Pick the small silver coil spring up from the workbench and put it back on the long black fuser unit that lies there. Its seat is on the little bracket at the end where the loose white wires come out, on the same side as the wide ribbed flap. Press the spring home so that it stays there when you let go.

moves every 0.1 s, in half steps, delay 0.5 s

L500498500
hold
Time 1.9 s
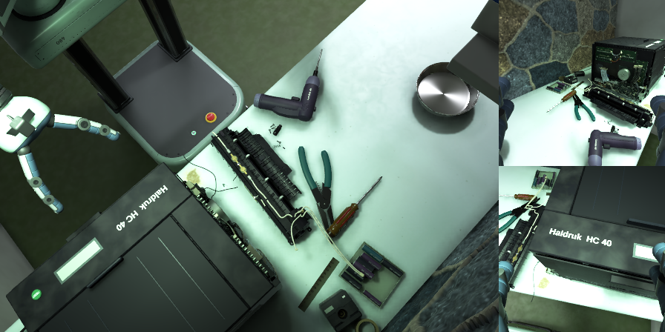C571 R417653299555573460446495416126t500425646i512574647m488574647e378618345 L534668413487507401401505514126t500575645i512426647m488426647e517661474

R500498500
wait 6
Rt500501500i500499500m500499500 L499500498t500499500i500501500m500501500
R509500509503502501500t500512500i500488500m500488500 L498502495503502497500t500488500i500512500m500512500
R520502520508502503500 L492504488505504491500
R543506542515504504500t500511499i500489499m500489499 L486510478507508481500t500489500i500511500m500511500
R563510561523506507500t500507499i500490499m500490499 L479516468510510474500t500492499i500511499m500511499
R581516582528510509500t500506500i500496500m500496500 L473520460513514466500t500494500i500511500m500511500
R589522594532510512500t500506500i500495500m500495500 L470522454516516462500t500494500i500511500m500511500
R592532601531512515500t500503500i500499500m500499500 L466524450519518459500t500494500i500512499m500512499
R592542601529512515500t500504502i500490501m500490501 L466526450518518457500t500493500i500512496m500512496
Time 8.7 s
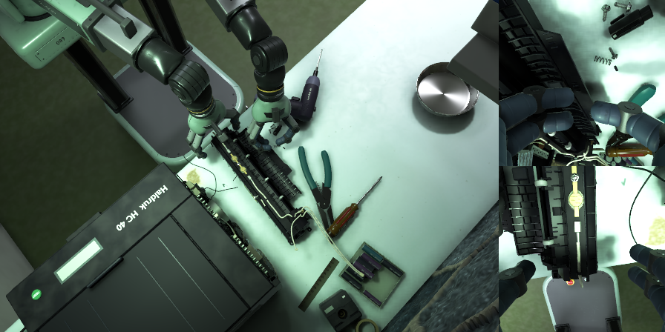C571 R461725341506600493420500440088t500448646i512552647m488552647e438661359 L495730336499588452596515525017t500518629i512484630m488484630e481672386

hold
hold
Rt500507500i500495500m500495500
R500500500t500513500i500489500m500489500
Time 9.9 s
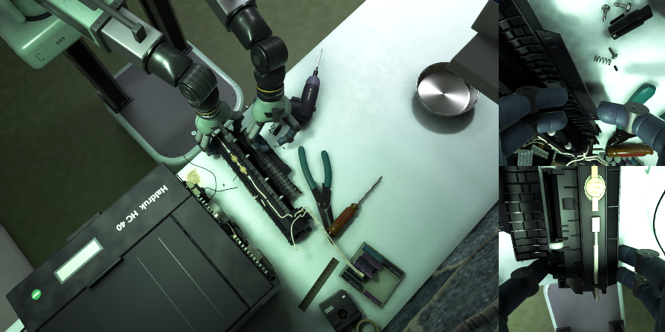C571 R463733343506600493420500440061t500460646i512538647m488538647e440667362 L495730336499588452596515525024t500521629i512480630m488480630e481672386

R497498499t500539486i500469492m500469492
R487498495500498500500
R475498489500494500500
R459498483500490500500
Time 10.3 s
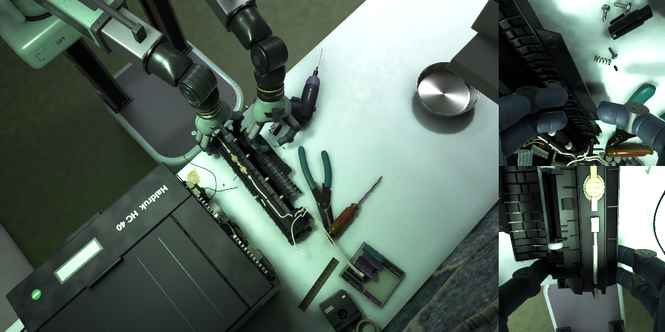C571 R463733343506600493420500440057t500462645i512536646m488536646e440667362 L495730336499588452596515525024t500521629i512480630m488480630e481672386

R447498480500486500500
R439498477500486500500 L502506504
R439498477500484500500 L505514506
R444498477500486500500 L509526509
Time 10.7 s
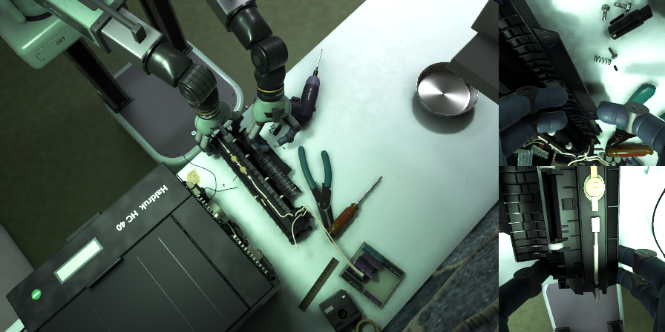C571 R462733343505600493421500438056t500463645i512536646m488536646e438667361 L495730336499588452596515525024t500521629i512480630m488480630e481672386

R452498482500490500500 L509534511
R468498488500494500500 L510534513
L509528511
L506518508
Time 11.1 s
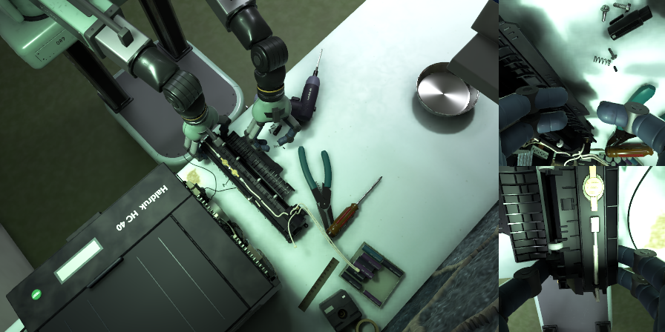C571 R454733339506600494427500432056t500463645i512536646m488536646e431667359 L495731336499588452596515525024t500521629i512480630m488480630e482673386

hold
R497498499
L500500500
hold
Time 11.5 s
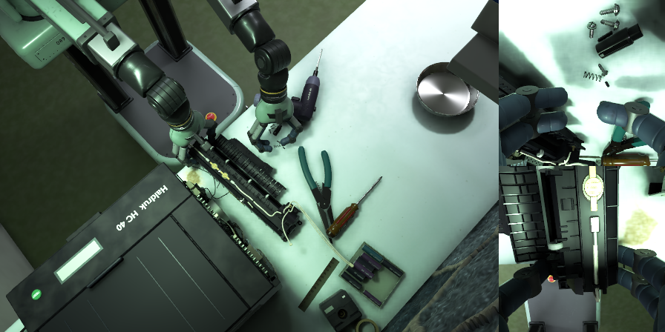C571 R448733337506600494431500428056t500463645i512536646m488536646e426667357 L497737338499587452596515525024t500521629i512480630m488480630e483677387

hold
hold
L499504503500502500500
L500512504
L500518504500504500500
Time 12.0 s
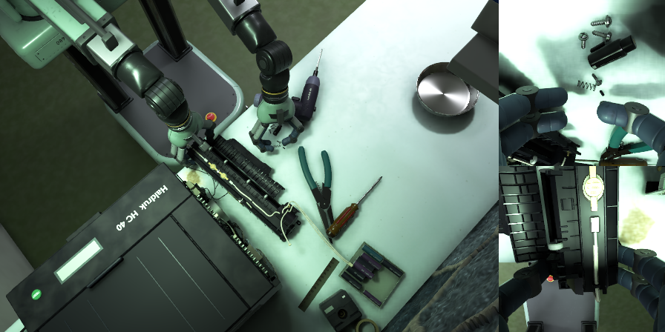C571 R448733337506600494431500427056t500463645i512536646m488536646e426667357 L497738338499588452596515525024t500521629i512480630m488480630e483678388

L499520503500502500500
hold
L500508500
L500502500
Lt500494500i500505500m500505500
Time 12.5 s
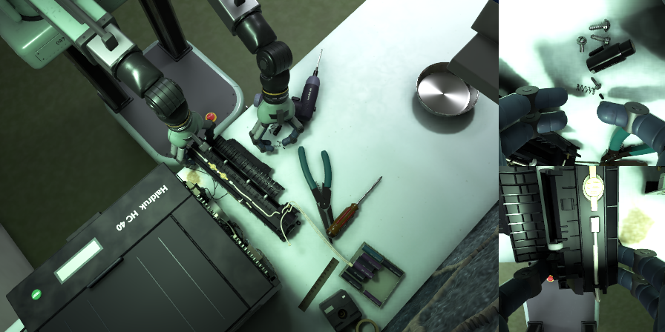C571 R448733337506600494431500427056t500463645i512536646m488536646e425667357 L497739339499588452596515525024t500521629i512480630m488480630e483679388

hold
hold
Lt500497500i500504500m500505500
Lt500498500i500504500
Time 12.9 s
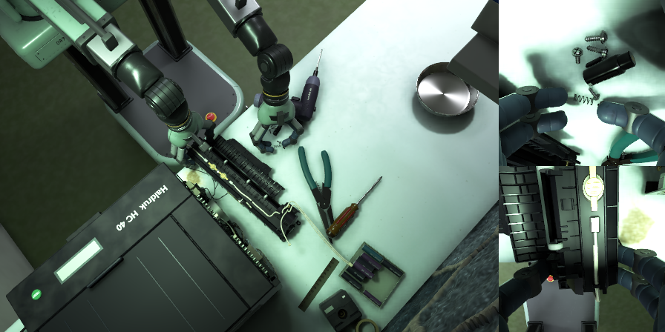C571 R448733337506600494431500427056t500463645i512536646m488536646e426667357 L497742339498588452596515524024t500521629i512480630m488480630e484681388

Lt500498500
Lt500501500i500500501m500501500
Lt500499499i500501500m500502499
hold
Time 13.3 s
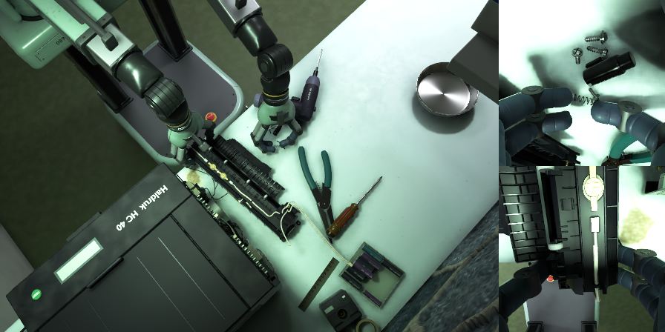C571 R448733337506600494431500427056t500463645i512536646m488536646e426667357 L497742339498588452596515524014t500516629i512484630m488485630e484681388

Lt500498499i500502500
hold
Lm500501500
L500498500t500499500
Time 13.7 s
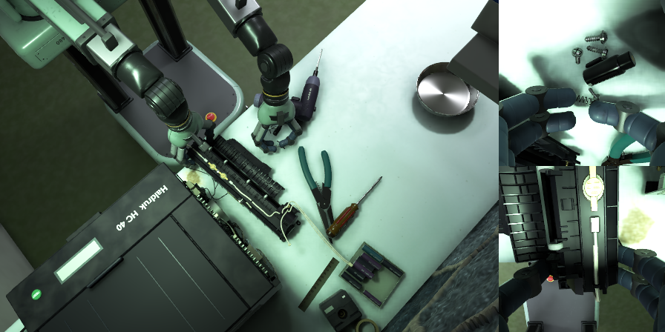C571 R448733337506600494431500427056t500463645i512536646m488536646e426667357 L497742339498588452596515524010t500515629i512487630m488488630e484681388

L500492500m500501500
L500484500
L500476500
L500472500
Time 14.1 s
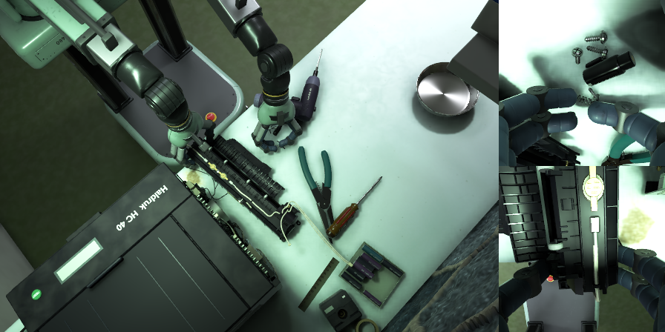C571 R448733337506600494431500427056t500463645i512536646m488536646e426667357 L497742339498588452596515524008t500514628i512488630m488489630e484681388

L500470500
L500474500
L500480500
hold
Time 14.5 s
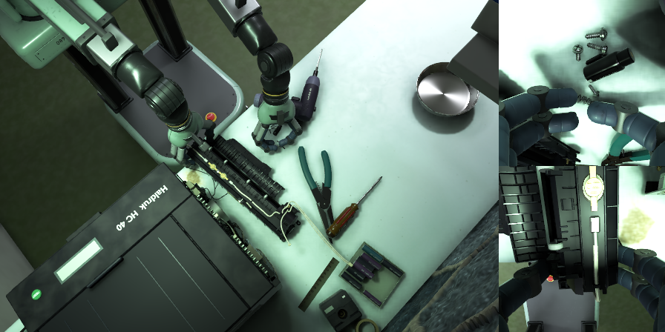C571 R448733337506600494431500427056t500463645i512536646m488536646e426667357 L497740339498588452596515524007t500513628i512488630m488490629e484680388

hold
hold
hold
L500486500
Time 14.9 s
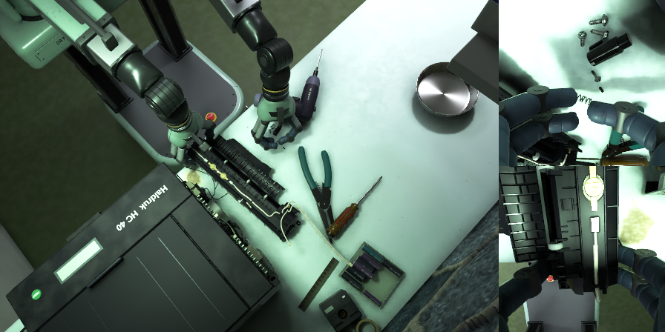C571 R448733337506600494431500427056t500463645i512536646m488536646e426667357 L497736339498588452596515524007t500513628i512488630m488490629e484677388

L500474500500498500500
L507460501503490501500
L515456504506480504500
L525464506509468505500
R499498503 L532478507511460506500i500502499
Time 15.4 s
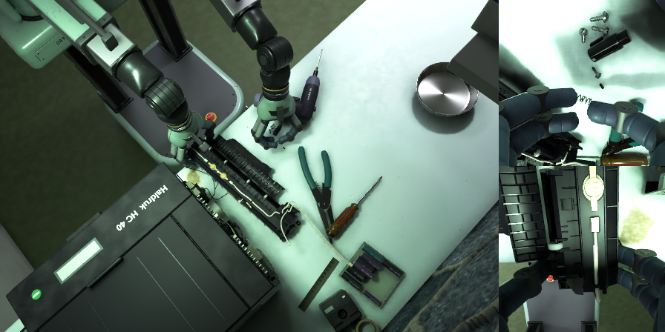C571 R448733337506600494431500427056t500463645i512536646m488536646e425667357 L497735339498588452596515524007t500513628i512488630m488490629e484676388

R498498510 L535490508514456507500
R497498523 L536496508514454507500
R494496540502500499500 L536498508513452505500t500499500i500501500m500501500
R492496554504498498500 L537498509512452503500
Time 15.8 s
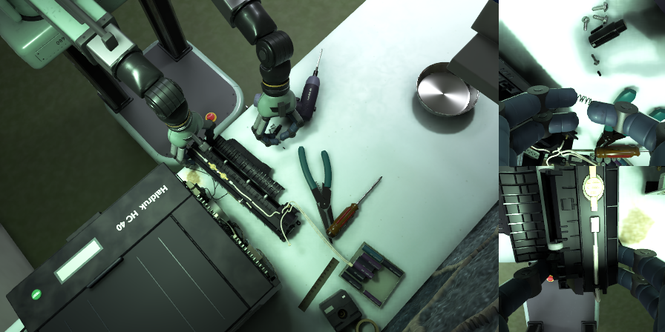C571 R448733337506600494431500427056t500463645i512536646m488536646e426667357 L498730339501588453594515530007t500513628i512488630m488490629e484672388

R489494544511498491500 L537496509512452501500
R488492527519498483500 L537496509510450502500
R487490506526498475500 L535498510509450500500t500499500
R487488495531498471500 L535498510506450499500
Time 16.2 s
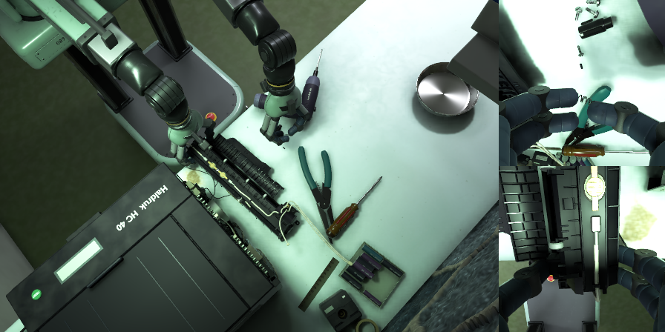C571 R447733339506600494431500428056t500463645i512536646m488536646e425667358 L504728341507592461583516553006t500513629i512489630m488490629e485668385

R486488489533498467500 L535498510505450498500m500500501
R484488485533498467500 L537498509505450498500
R484488483533498467500 L536498508505450496500
R484490483533500467500 L536498508504452494500
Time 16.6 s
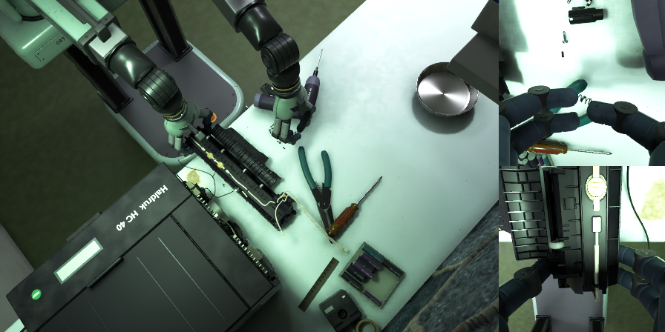C571 R446733345512599500431508428056t500463645i512536647m488536646e422667362 L510728342515594470566513574006t500513629i512489630m488491629e486667382

R485492482533500467500 L535498508501452493500
R485490481533500467500 L535498508500452491500
R485492482531500471500 L535498508498450490500
R486494484527500472500 L535500508497452488500
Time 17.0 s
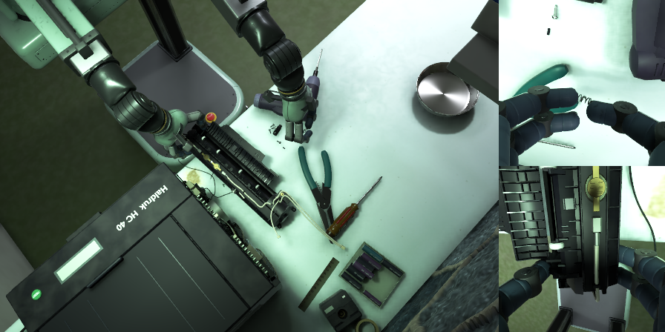C571 R444731344528594517435532431056t500463645i512536647m488536646e413668353 L516728344523595478543510590006t500513629i512489630m488491630e488667378

R489494490521500479500 L534500511497452488500
R492496493515500484500 L534500511496452486500i500501500
R496496495509498491500 L534500511496452486500
L535502508493454485500
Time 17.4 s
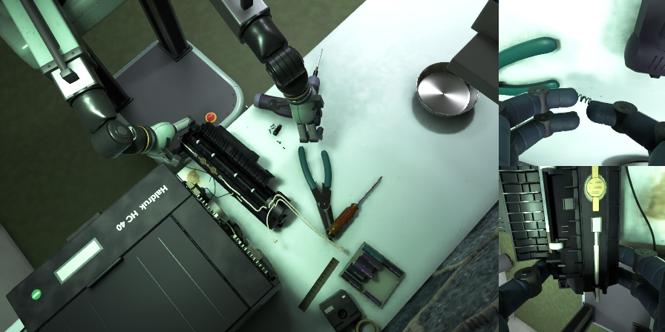C571 R442730341544583534443555439056t500463645i512536647m488536646e404672343 L522728346532594487517508598006t500513629i512489630m488491630e489667375

L532514507493456485500t500500501
L529530506494460487500
L520550506496472491500
L512562503498484495500t500500499
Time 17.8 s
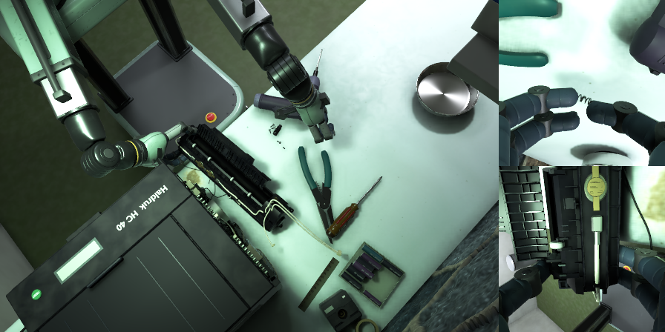C571 R441730340553573543450568447056t500463645i512537647m488537646e398677336 L528728347540591495491509599006t500513629i512489630m488491630e490668372

L505560502
L501544502
L499526503
hold
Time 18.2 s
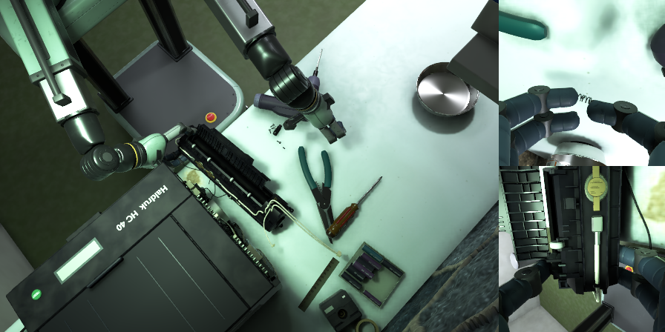C571 R441730340553572544451569447056t500463645i512537647m488537646e398678334 L533731349547588503468514594006t500513630i512489631m488491630e491672368

hold
Lt500501500i500499500m500499500
Lt500504500i500496500m500496500
Lt500506500i500494500m500494500
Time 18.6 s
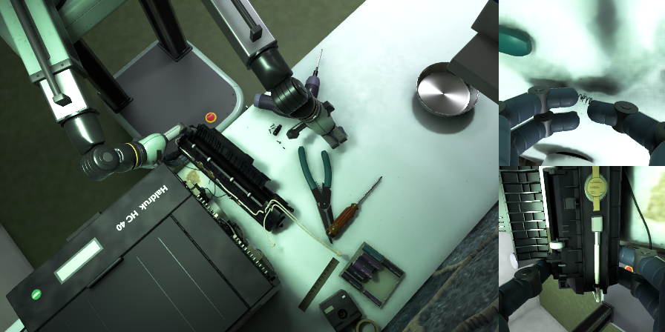C571 R441730340553572545451569447056t500463645i512537647m488537646e398678334 L534740349549587505464515592006t500513629i512489631m488491630e491680367

Lt500508500i500491500m500490500
Lt500505500i500493500
Li500496500m500494500
hold
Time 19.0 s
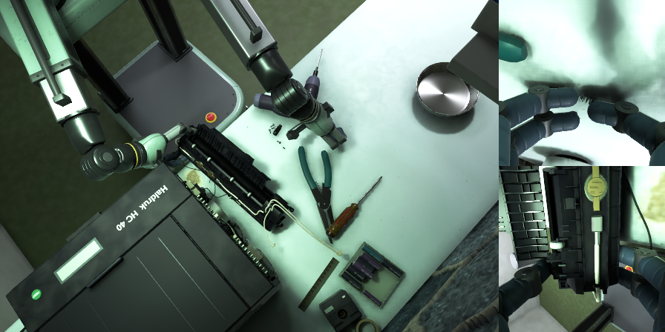C571 R441730340553572545451569447056t500463645i512537647m488537646e398678334 L534741349549587504464515592008t500514629i512488631m488490630e491682367

hold
hold
hold
L500496500
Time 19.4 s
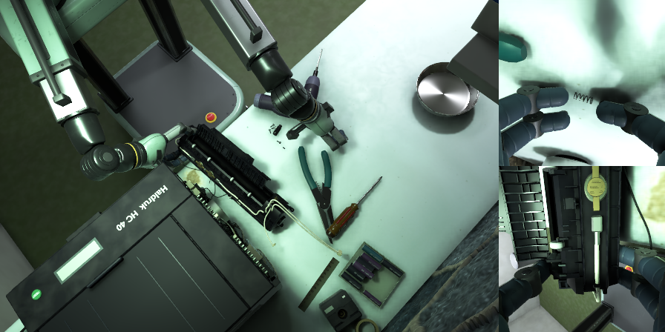C571 R441730340553572545451569447056t500463645i512537647m488537646e398678334 L534741349549587504464515592024t500521629i512480631m488481630e491682367

Ri500468490m500468491 L500486500
L500472500501502502500
L500464500502510505500
L502462499504520509500
L503470501507530515500
L500480500508538518500t500494500i500505500m500505500
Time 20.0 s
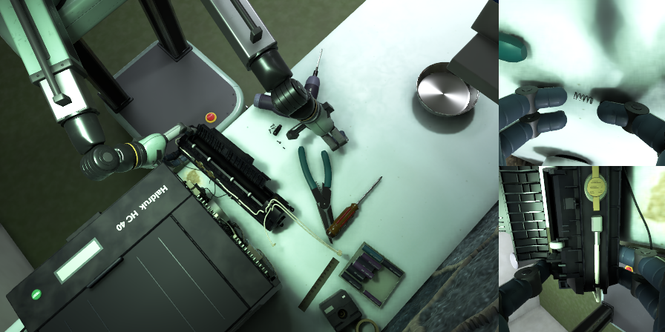C571 R441730340553572545451569447056t500463645i512537647m488537646e398678334 L534741349549587504464515592025t500522629i512480631m488480630e491682367

L500486500508544518500
L502490499506546519500i500505500
L502494499506548519500t500500499i500501500m500501500
L501496497504548518500t500499499i500501499m500501499
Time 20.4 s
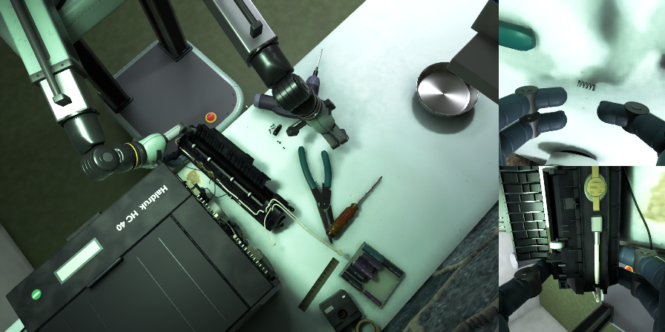C571 R441730340553572545451569447056t500463645i512537647m488537646e398678334 L534736349546589503470513594025t500522629i512480631m488480630e493676368

L502496499503550516500t500502500i500501500m500501500
L500498500500550515500t500499499i500502499m500502499
L500498500499550512500t500499501i500501501m500501501
L500500500496550511500t500498500i500501500m500501500
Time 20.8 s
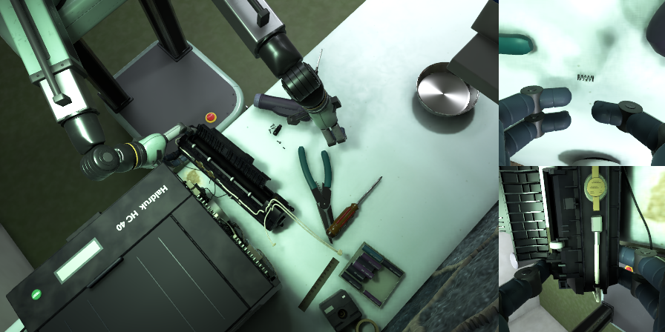C571 R441730340553572545451569447056t500463645i512537647m488537646e398678334 L534734349538593498489507599015t500516629i512484631m488484630e497673370

L500502500495550509500t500501501i500499500m500499501
R498496501 L500504500493550508500t500499499i500502499m500501499
L500504500492550506500t500500501i500501500m500501500
L500506500490550507500
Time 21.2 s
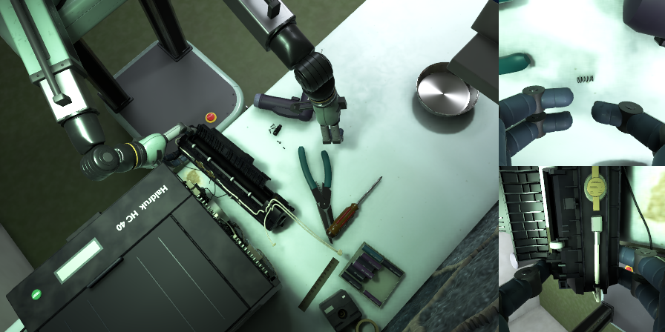C571 R441730340553572545451569447056t500463645i512537647m488537646e398678334 L534734348527596491516505599015t500517629i512485630m488485630e502671373

L502506499489548505500i500500501m500500501
L502506499490544502500
L500504500492534501500
L500502500494524501500
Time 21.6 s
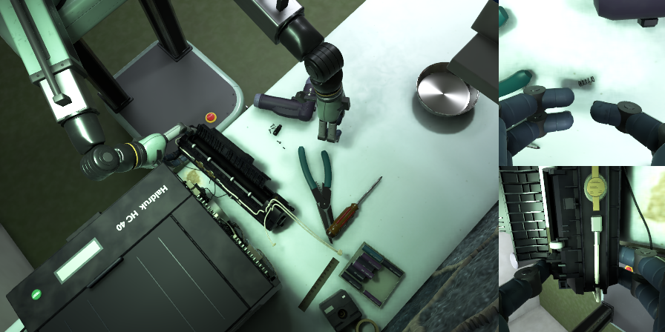C571 R441730340553572545451569447056t500463645i512537647m488537646e398678334 L534735348518597482542509590013t500516629i512486630m488486630e507671377

L500502500496514502500
L500500500
hold
hold
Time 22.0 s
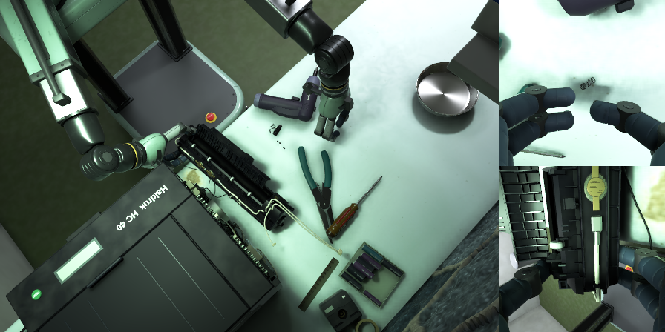C571 R440730340553572545451569447056t500463645i512537647m488537646e398678334 L534736347509596472566515574012t500516630i512486631m488486631e512673382

hold
L500506500500502500500
L500514500500504500500
L502522499500506500500
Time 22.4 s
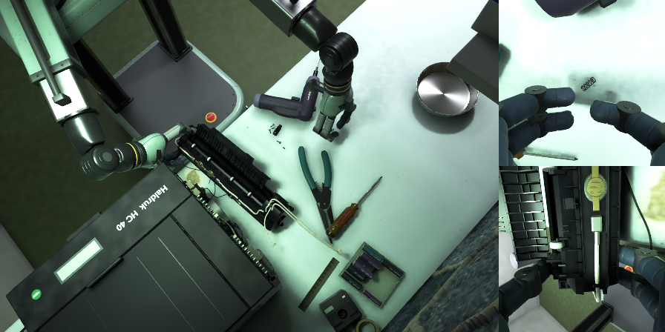C571 R440730340553572545451569447056t500463645i512537647m488537646e398678334 L534736347506595470572517568012t500516630i512486631m488486631e513674383

L502528499500506500500
L502526499
L500520500
L500512500
hold
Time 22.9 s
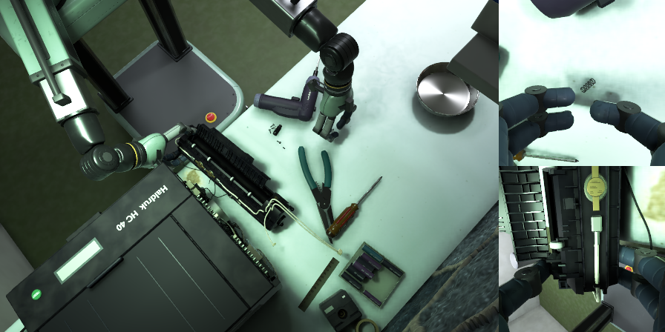C571 R440730340553572545451569447056t500463645i512537647m488537646e398678334 L534738347505595470573517567012t500516630i512486631m488486631e513675383

hold
L498502501t500495501i500505500m500505500
Lt500495501
L498502501i500506500m500505500
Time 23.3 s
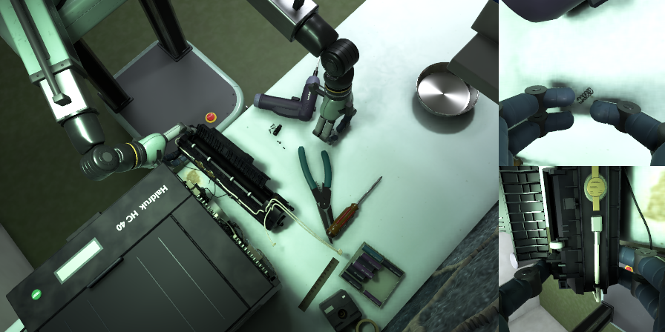C571 R440730340553572545451569447056t500463645i512537647m488537646e398678334 L534742347504595470574517565012t500515630i512486631m488486631e514678383

Lt500496500i500505500m500506500
Lt500497500i500505500m500505500
Lt500496500i500504500m500505500
Lt500500499i500501500m500501499
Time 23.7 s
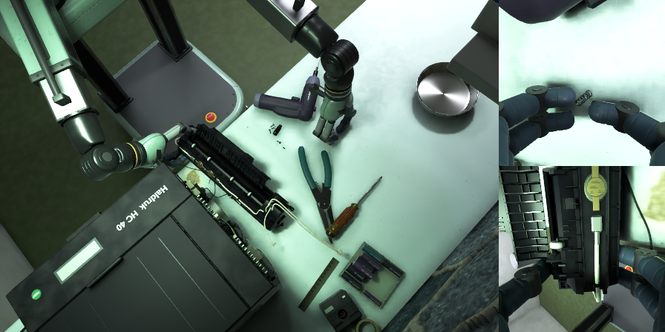C571 R440730340553572545451569447056t500463645i512537647m488537646e398678334 L534742347505595470574517565006t500512629i512489631m488489631e514679383

Lt500499498i500502499m500501499
Lt500498497i500503498m500501498
hold
Li500503499m500502499
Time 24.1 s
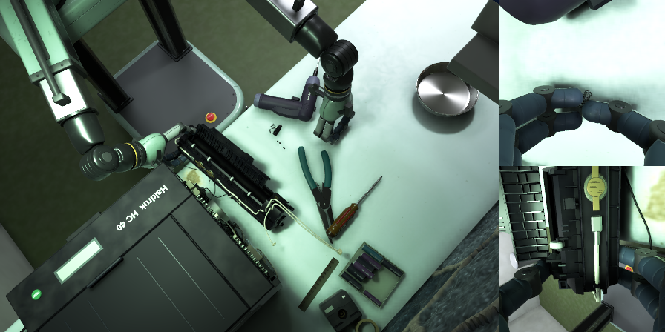C571 R440730340553572545451569447056t500463645i512537647m488537646e398678334 L534742347504595470574517565000t500509630i512493631m488494631e514679383

hold
L501498502t500498500
L501492502
L501484502
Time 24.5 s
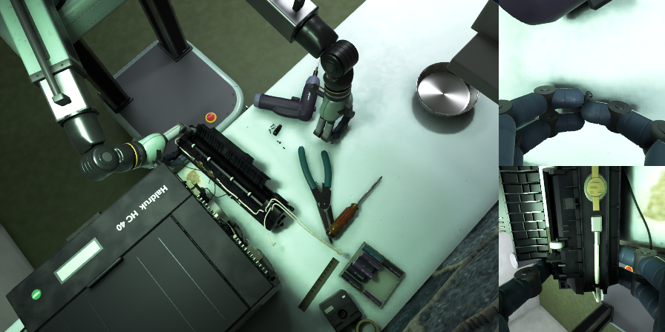C571 R440730340553572545451569447056t500463645i512537647m488537646e398678334 L534742347504595470574517565000t500508629i512493630m488495630e514679383

L500476500i500503499
L500472500t500499499i500502499
L500472500t500499500m500500501
L500478500
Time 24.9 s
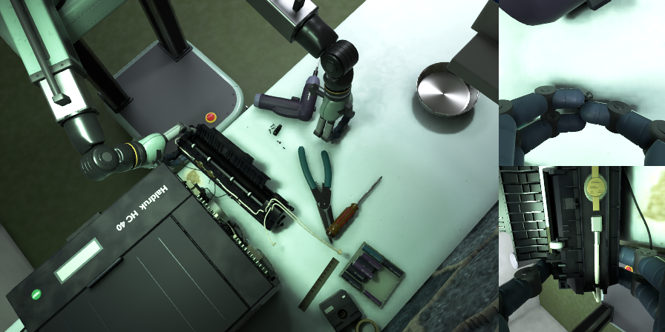C571 R440730340553572545451569447056t500463645i512537647m488537646e398678334 L534742347504595470574517565000t500507629i512494630m488497629e514679383

hold
hold
hold
hold
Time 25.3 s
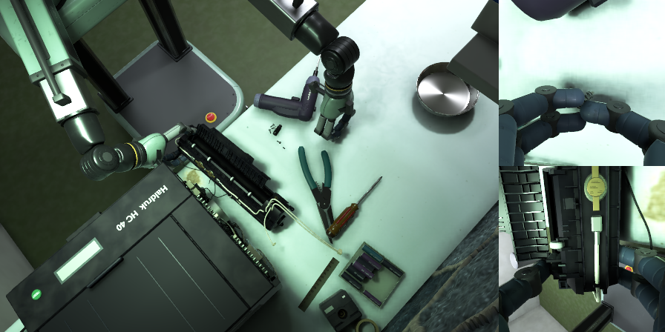C571 R440730340553572545451569447056t500463645i512537647m488537646e398678334 L534739347504595470574517565000t500507629i512494630m488496629e514676383

L500484500
L498468501
L492440497496504502500
L483420492492510501500
L470414483482520504500
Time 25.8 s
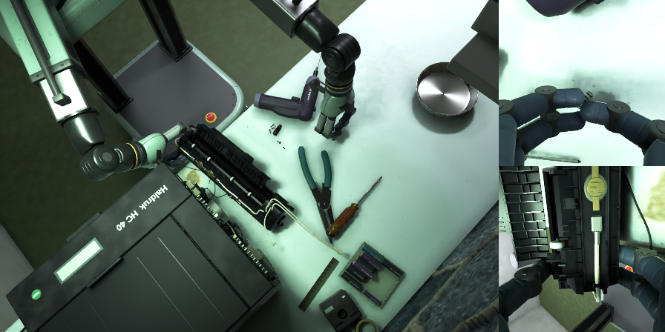C571 R440730340553572545451569447056t500463645i512537647m488537646e398678334 L534737347505595470574517565000t500507629i512494630m488496631e514674383

L456424476476528506500
Rt500537487 L447436469471534509500
L442446465467536509500
L441452461464536508500
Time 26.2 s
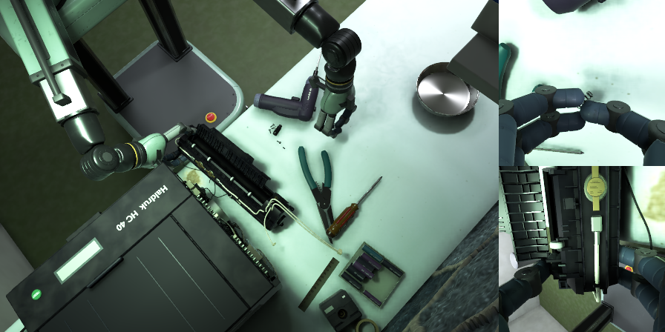C571 R440730340553572545451569447056t500463645i512537647m488537646e398678334 L533732347504595469575518564000t500507629i512494630m488496631e514671383

L438458460463536506500
L436462456462534504500
L435468453460532503500
L433472449459530501500
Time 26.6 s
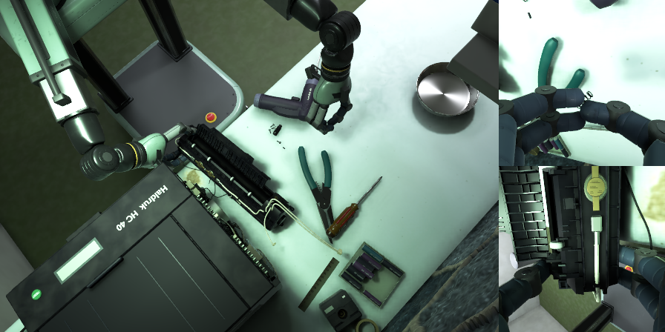C571 R440730340553572545451569447056t500463645i512537647m488537646e398678334 L525719341494589455584529546000t500507629i512494630m488496631e511662386

L431478446456528500500
L430484442455526498500
L428490438455522498500
L426498435454520497500
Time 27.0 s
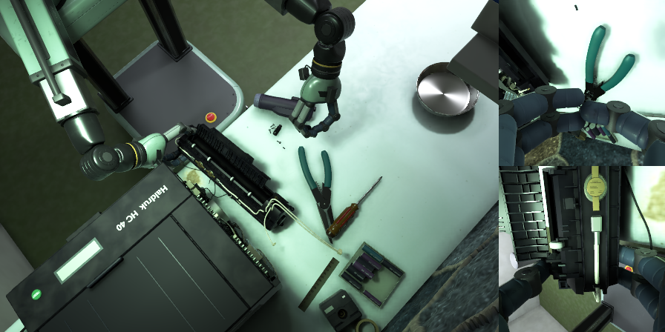C571 R440730340553572545451569447056t500463645i512537647m488537646e398678334 L516713335483580442589538525000t500507629i512494630m488496631e509661388

L423504432454516495500
L424510429454512495500
L430514433455510494500i500503499m500501499
L444512444464506494500
